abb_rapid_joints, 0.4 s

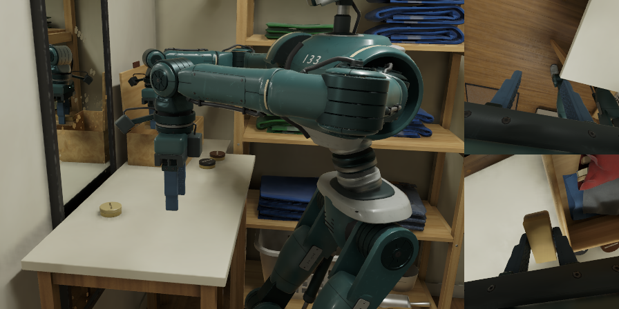R joints 65 79 -63 91 86 -93 37, 419 -494 164, -1 0 -100, -44 -90 0, 34. L joints 103 56 -99 107 -82 89 -148, 441 258 217, 0 -1 -100, -30 -95 1, 60. Torso joints 408. Base. Camera 527 1046 542, -22 -93 -30, -97 22 2
T_ROB_R: MoveAbsJ [65.4,79.0,-63.1,90.7,85.8,-93.5,36.7], vmax, fine, tool0;
T_ROB_R: g_MoveTo 34.1;
T_ROB_L: MoveAbsJ [103.4,56.5,-99.3,107.1,-81.9,89.4,-147.5], vmax, fine, tool0;
T_ROB_L: g_MoveTo 59.6;
Set_torso [408.3];
Set_base [0.0,0.0,0.0];

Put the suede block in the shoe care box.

T_ROB_R: MoveAbsJ [63.0,85.7,-62.9,89.1,87.8,-91.0,24.8], vmax, fine, tool0;
T_ROB_R: g_MoveTo 29.3;
